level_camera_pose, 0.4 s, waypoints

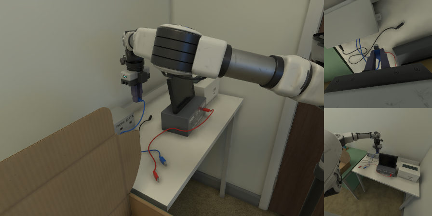R -113 356 772, -3 100 1, 61 1 80, 14. Base. Camera 520, -2 46 89, 100 4 0
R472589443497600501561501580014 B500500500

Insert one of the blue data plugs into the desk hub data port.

R470606442498600501554500584005
